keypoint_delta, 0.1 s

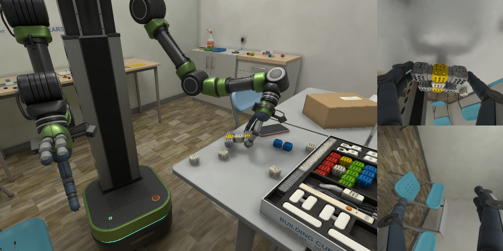R -230 266 304, 51 26 -82, 14 -97 -22, 126, tips 0 -75 146, 12 74 147, -12 74 147. L 224 414 712, -36 93 0, -26 -10 -96, 98, tips 0 57 145, 12 -58 147, -12 -57 147. Base. Camera 1226, -1 45 89, 100 2 0

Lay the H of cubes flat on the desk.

R500500500499500500500500500t500500500i500500500m500500500 L523529503489498527461478503t500480501i500516501m500517501 B500500500
